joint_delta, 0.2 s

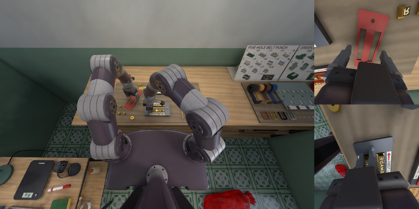R joints -38 27 46 82 11 25 -62, 351 59 57, -5 7 -100, 100 0 -5, 15. L joints 2 38 33 83 1 26 155, 470 203 49, 0 -1 -100, 38 92 -1, 88. Torso joints 736. Base. Head 0 62. Camera 8 1 793, 47 0 -88, 0 -100 0

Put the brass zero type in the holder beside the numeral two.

R503508502494502495494494 L500520508490502477499500 B500500500 E500499
